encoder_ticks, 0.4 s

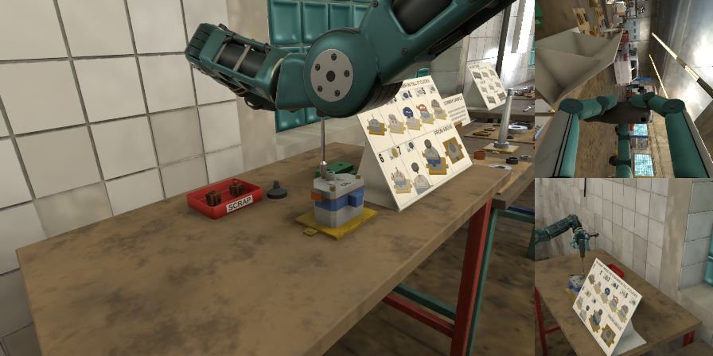R joints -12 47 60 -54 -97 119, 596 -122 292, -20 -98 -8, -57 5 82, 31, tips 0 -21 150, 19 11 150, -26 15 150. Torso joints 758. Base. Camera 84 351 346, 79 -51 -34, -56 -82 -8
1916,2582,2729,1428,945,3399,31,0,-21,150,19,11,150,-26,15,150,758,0,0,2048

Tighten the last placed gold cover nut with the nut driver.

1930,2691,2497,1429,941,3554,16,-2,-9,144,-12,6,133,16,-1,121,758,0,0,2048
